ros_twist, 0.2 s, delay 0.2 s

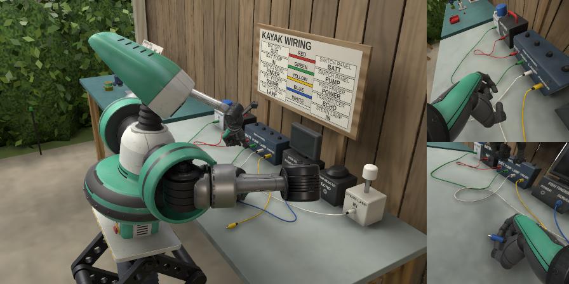R 367 111 -5, -19 32 -93, 86 51 0, 0, tips 18 35 105, 19 58 107, 6 43 70, -10 40 62, -21 40 56. L 531 266 114, 37 -19 -91, -1 -98 20, 13, tips 17 -27 106, 18 -67 108, 6 -43 74, -10 -40 66, -21 -39 60. Base. Camera -255 -940 805, 43 80 -42, 88 -48 -1

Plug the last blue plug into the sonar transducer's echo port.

right_twist: {linear: {x: 0.002, y: -0.003, z: 0.050}, angular: {x: 0.00, y: 0.00, z: 0.00}}
right_gripper: {position: 0.000}
right_thumb: {thumb_x: 0.000, thumb_y: 0.010, thumb_z: -0.008}
right_index: {index_x: -0.001, index_y: -0.014, index_z: -0.008}
right_middle: {middle_x: 0.000, middle_y: 0.000, middle_z: -0.006}
right_ring: {ring_x: 0.000, ring_y: 0.000, ring_z: -0.009}
right_little: {little_x: -0.002, little_y: -0.001, little_z: -0.008}
left_twist: {linear: {x: 0.000, y: 0.000, z: 0.000}, angular: {x: 0.00, y: 0.00, z: 0.00}}
left_gripper: {position: 0.013}
left_thumb: {thumb_x: 0.000, thumb_y: 0.000, thumb_z: 0.000}
left_index: {index_x: 0.000, index_y: 0.000, index_z: 0.000}
left_middle: {middle_x: 0.000, middle_y: 0.000, middle_z: 0.000}
left_ring: {ring_x: 0.000, ring_y: 0.000, ring_z: 0.000}
left_little: {little_x: 0.000, little_y: 0.000, little_z: 0.000}
cmd_vel: {linear: {x: 0.000, y: 0.000}, angular: {z: 0.00}}
